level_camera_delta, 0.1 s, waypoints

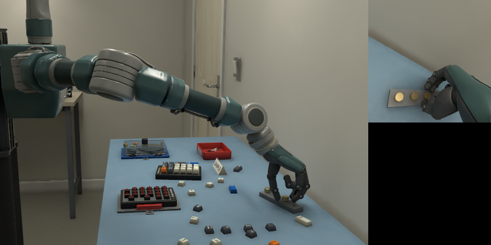R 257 369 933, 0 100 0, 100 0 0, 24, tips 15 27 124, 24 66 125, 6 66 125, -10 40 66, -22 39 59. Base. Camera 1246, 0 20 98, 100 -1 0

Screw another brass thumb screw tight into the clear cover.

R498500499501500500491t500504500i500495500m500493500r500500499l500500500 B500499500
